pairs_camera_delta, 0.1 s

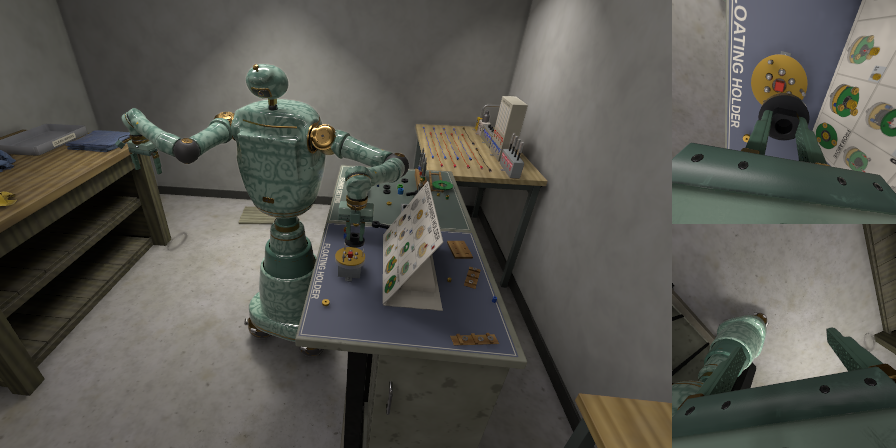R -805 -237 1566, -1 85 52, -93 -21 31, 110. L 64 42 1237, -2 85 53, 99 8 -10, 32. Base. Camera 849, 1 -85 -52

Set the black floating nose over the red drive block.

R: position x=+0 y=+0 z=+1 rotation rx=-0.1 ry=+0.0 rz=+0.0 | L: position x=-14 y=+27 z=+3 rotation rx=-0.4 ry=-0.5 rz=-0.8 grip=-32 | base forward=+0 left=+0 turn_left=+0.0
